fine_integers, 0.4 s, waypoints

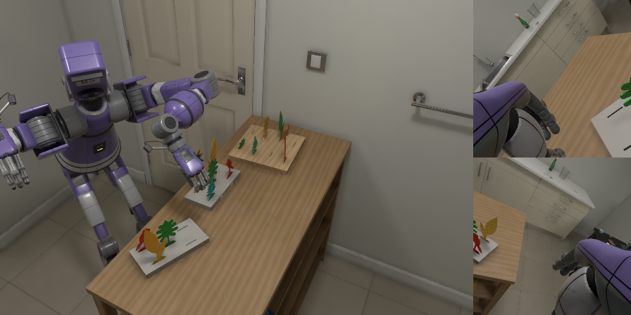R 377 -327 357, 0 0 -100, 100 0 0, 96, tips 15 -12 123, 21 106 124, 4 106 125, -13 107 122. L 571 122 180, 4 17 -98, -100 -4 -5, 20, tips 15 -29 124, 21 -64 125, 4 -64 125, -13 -65 122. Base. Camera 1410 -376 1042, -62 50 -61, 63 78 0
37723,-32678,35671,-22211,-22212,-18,9600,1494,-1202,12307,2112,10563,12425,395,10632,12533,-1255,10667,12163,57144,12243,17991,-21559,20631,1306,2013,1474,-2925,12387,2107,-6439,12520,440,-6436,12537,-1281,-6465,12152,0,0,0

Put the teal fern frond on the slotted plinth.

37739,-32664,35675,-22218,-22217,-3,9600,1492,-1200,12307,2112,10562,12425,393,10631,12533,-1256,10666,12164,54136,26354,17675,-22940,19158,1752,2006,1466,-2907,12389,2107,-6437,12519,443,-6443,12534,-1279,-6430,12151,0,1,0
